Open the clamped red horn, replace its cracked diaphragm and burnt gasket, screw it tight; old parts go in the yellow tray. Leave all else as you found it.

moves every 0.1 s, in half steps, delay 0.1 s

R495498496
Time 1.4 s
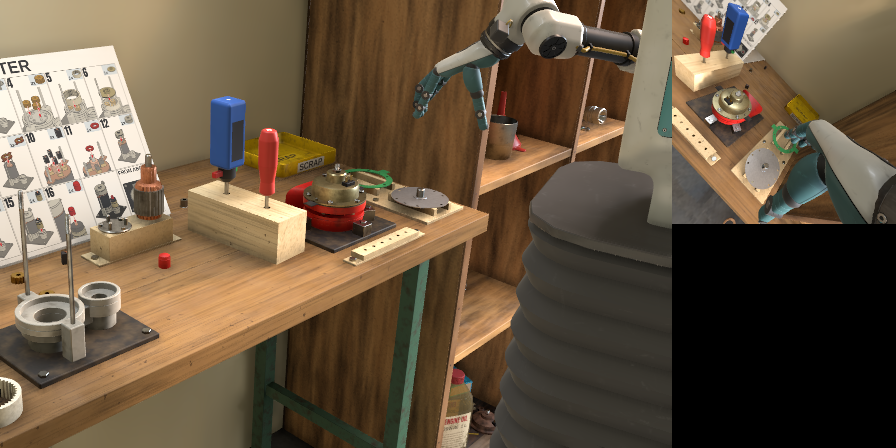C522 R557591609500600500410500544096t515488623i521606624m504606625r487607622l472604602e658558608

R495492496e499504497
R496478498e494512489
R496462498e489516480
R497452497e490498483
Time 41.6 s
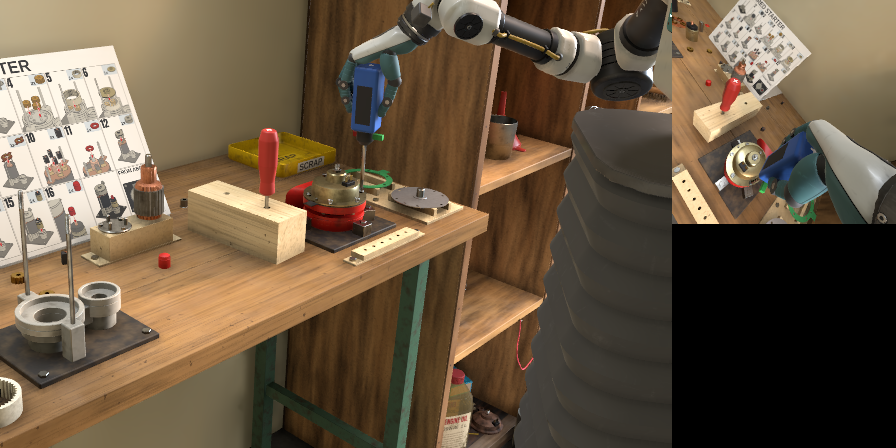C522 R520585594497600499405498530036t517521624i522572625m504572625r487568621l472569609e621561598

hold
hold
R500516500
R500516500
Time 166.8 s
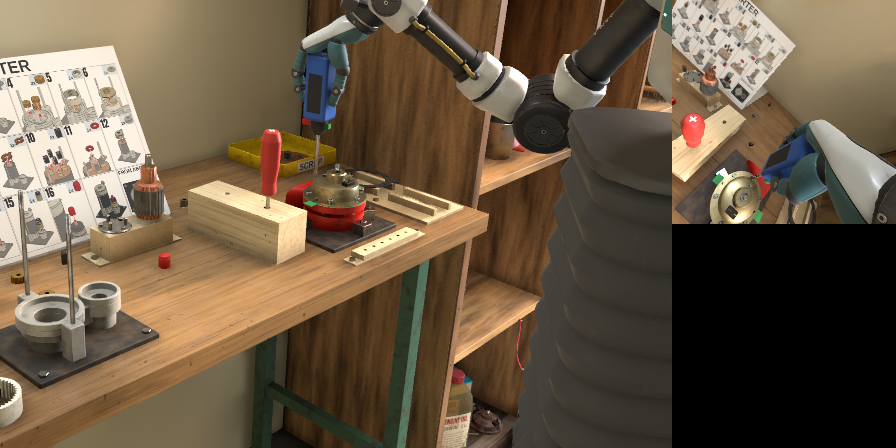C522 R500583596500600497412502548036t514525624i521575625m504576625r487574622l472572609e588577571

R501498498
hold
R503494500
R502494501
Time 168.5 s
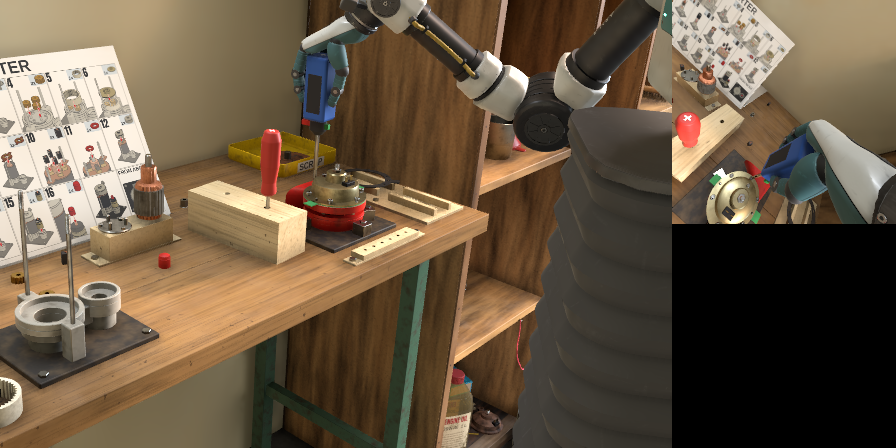C522 R500583598500600496412502548036t515525624i521576625m504576626r487574622l472572609e588576572

R501486493
hold
R501492496
hold
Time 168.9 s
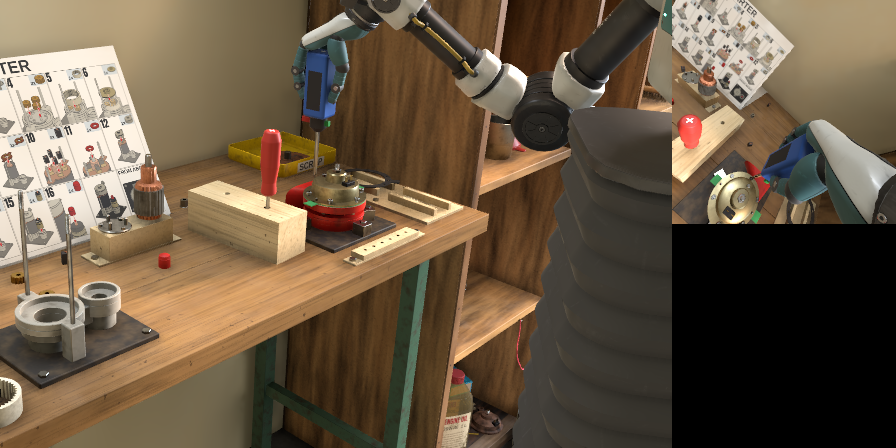C522 R500582597500600496412502548036t515525624i521576625m504576626r487574622l472572609e587576572

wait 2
R501500498
R503506500
R503512500
R501518498
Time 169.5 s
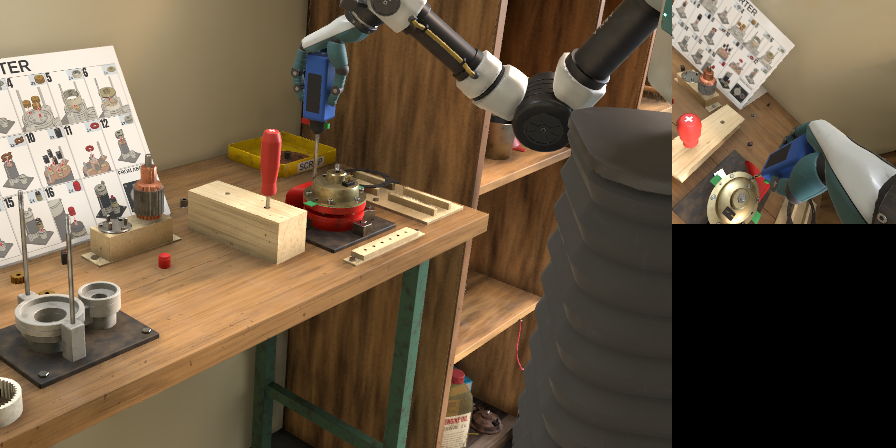C522 R500583598500600497412502548036t515525624i521576625m504576626r487574622l472572609e588576572

R503520497
R503524497
R501520498
R501518498t504533487m500490497
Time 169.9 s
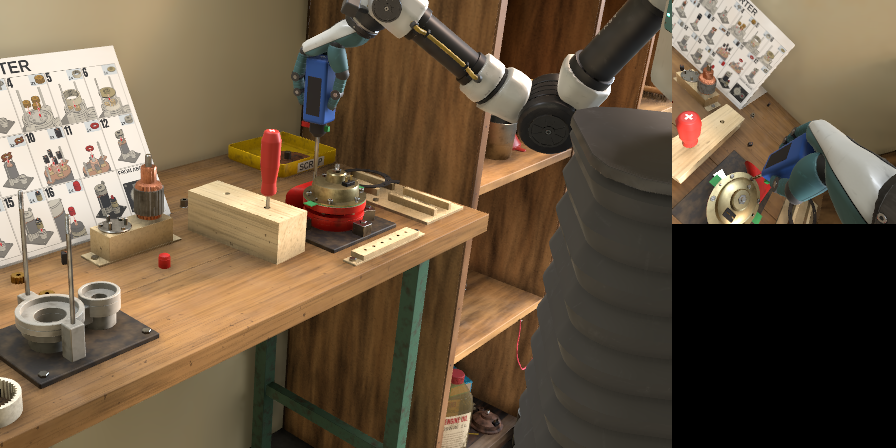C522 R500584597499600497412500548036t515525624i521575625m504575626r487574621l472572609e589577572

hold
hold
hold
hold
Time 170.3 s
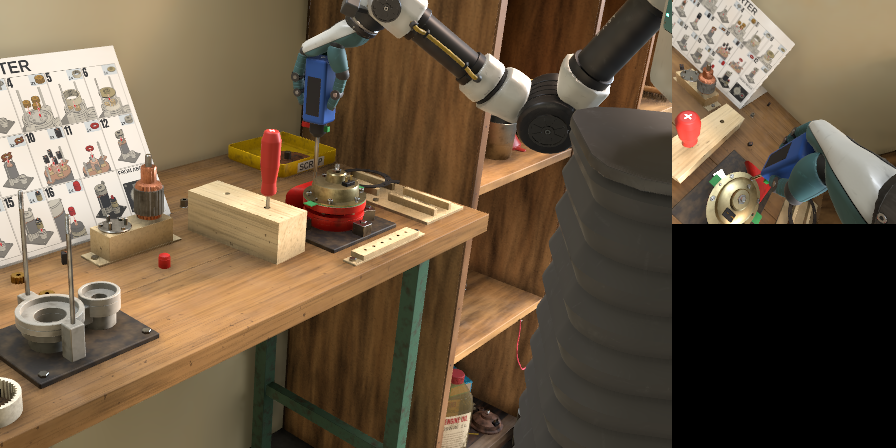C522 R500585598499600497412501548036t516524624i521575625m504575625r487573621l472572609e589577572

Rt501533488
hold
hold
hold
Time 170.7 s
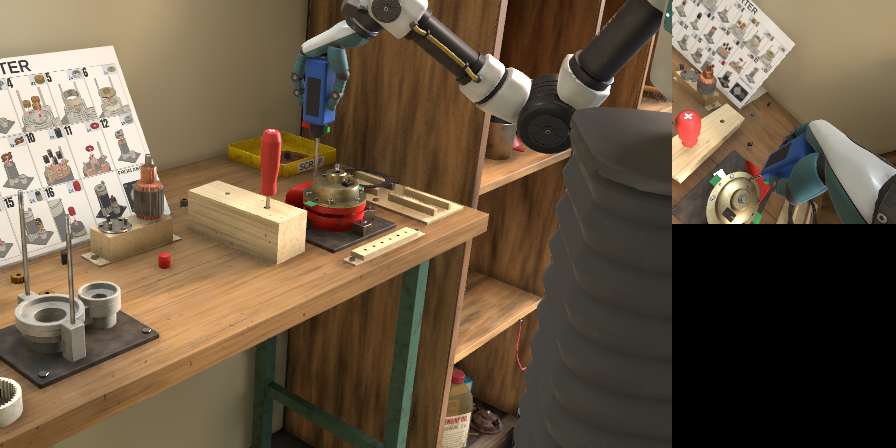C522 R500585598499600497412501548036t516524624i521575625m504575625r487573621l472572609e589577572

hold
hold
hold
hold
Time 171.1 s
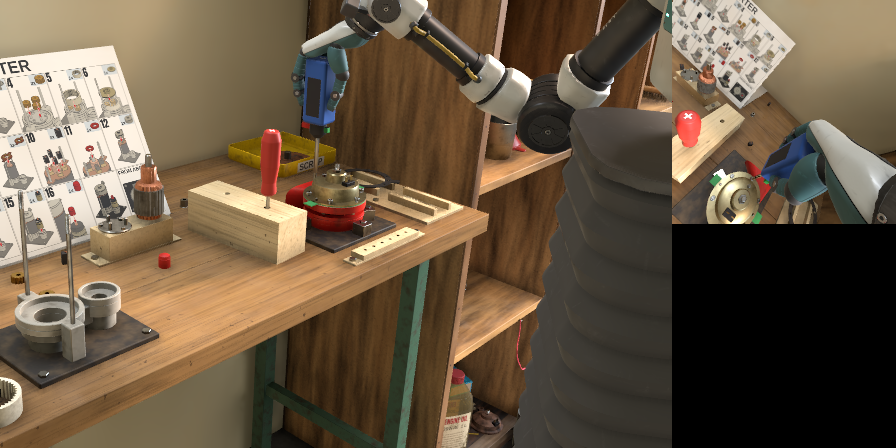C522 R500585598499600497412501548036t516524624i521575625m504575625r487573621l472572609e589577572

hold
hold
hold
hold
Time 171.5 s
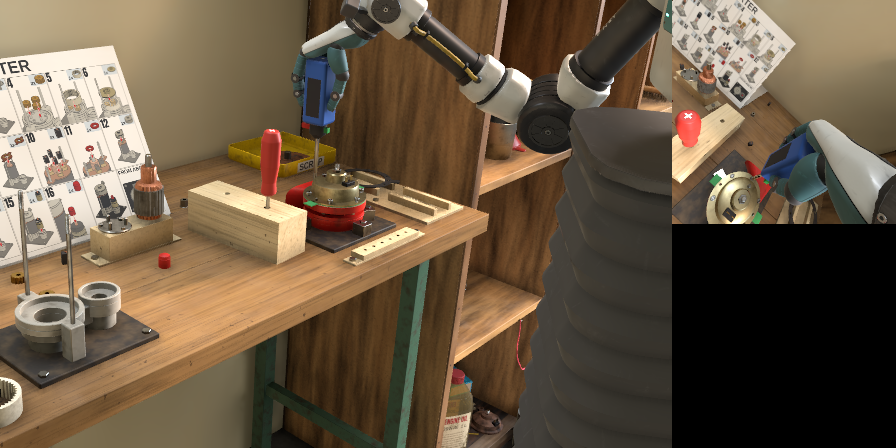C522 R500585598499600497412501548036t516524624i521575625m504575625r487573621l472572609e589577572

Rt500533488
hold
hold
hold
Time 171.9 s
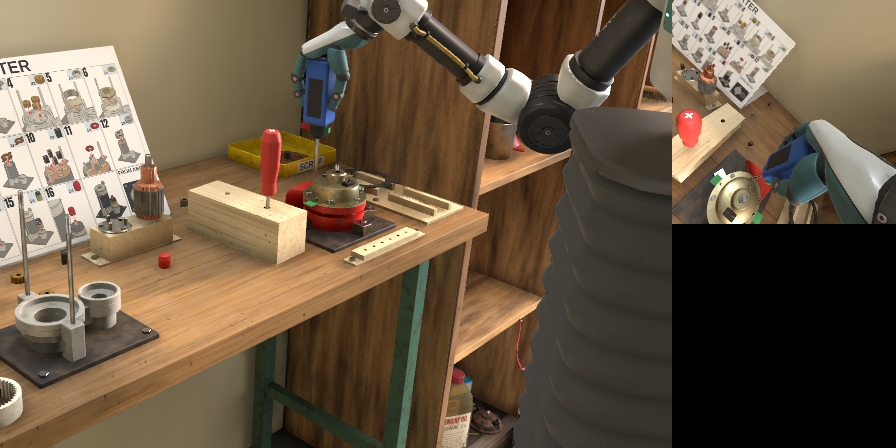C522 R500585597499600497412501548036t511524624i521574625m504576625r487576622l472572609e589577572

Rt509533488i499485496r501494499
Rt515533489i499487497m500488497
Rt522534489i498491498m499487497
R502512501t524535489m498487497r500493499
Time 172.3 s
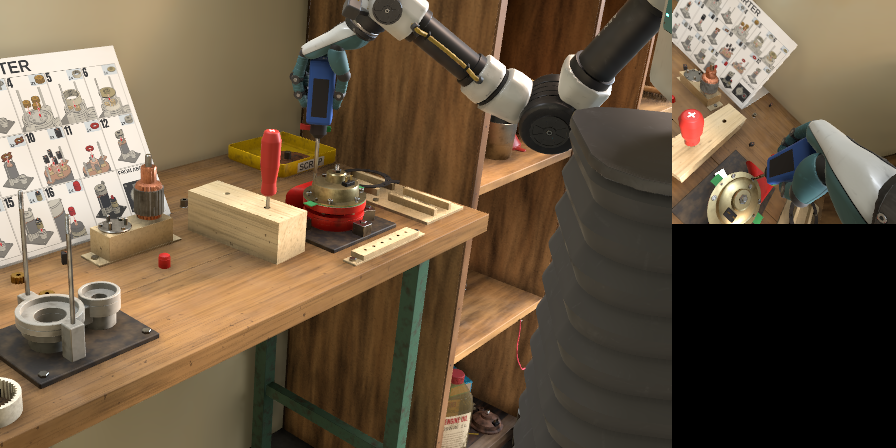C522 R500585597499600497412500547034t501524622i522570625m506577625r487577622l472572609e590577572

Rt525535488i498490498
hold
Rt527536487r501494499
hold
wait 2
